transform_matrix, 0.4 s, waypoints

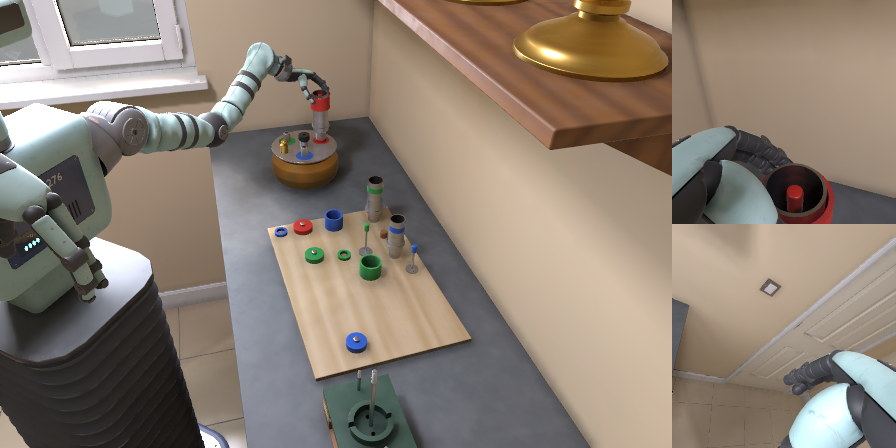R 496 -261 632, 0 0 -100, 100 0 0, 81, tips 13 -10 103, 18 89 104, 3 90 105. L 189 857 261, 67 -12 -73, -17 -98 0, 53, tips 13 -6 104, 21 -71 106, 5 -72 106. Base. Camera 841 -446 920, -33 71 -62, 91 42 0
right matrix: 0.001 1.000 0.002 0.496 1.000 -0.001 -0.002 -0.261 -0.002 0.002 -1.000 0.632; gripper: 0.081; thumb: 0.013 -0.010 0.103; index: 0.018 0.089 0.104; middle: 0.003 0.090 0.105
left matrix: 0.720 -0.173 0.673 0.189 -0.126 -0.985 -0.118 0.857 0.683 0.000 -0.731 0.261; gripper: 0.053; thumb: 0.013 -0.006 0.104; index: 0.021 -0.071 0.106; middle: 0.005 -0.072 0.106
base: 0.000 0.000 0.000

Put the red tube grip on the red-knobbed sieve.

right matrix: 0.001 1.000 0.002 0.496 1.000 -0.001 0.000 -0.261 0.000 0.002 -1.000 0.632
left matrix: 0.720 -0.172 0.672 0.188 -0.125 -0.985 -0.118 0.857 0.682 0.001 -0.731 0.214; gripper: 0.038; thumb: 0.014 -0.018 0.104; index: 0.020 -0.064 0.105; middle: 0.005 -0.066 0.104
